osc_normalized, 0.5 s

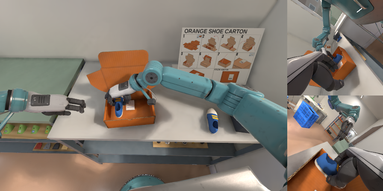R 465 48 894, 12 22 -97, 7 97 23, 32, tips 15 20 124, 21 65 125, 4 69 125. L 415 200 950, 28 -17 -95, -1 98 -18, 37, tips 15 -21 124, 21 -72 125, 5 -73 125. Base. Head -10 52. Camera 152 -13 1330, 61 -11 -79, -17 -99 0

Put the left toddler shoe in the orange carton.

[-0.002, 0.001, -0.322, 0.000, 0.002, 0.013, 0.63, 0.000, 0.000, 0.000, 0.000, 0.000, 0.000, 0.000, 0.000, 0.000, 0.000, 0.000, 0.000, 0.000, 0.000, 0.000, 0.24, 0.000, 0.000, 0.000, 0.000, 0.000, 0.000, 0.000, 0.000, 0.000, 0.000, 0.000, 0.000, 0.000, 0.000]
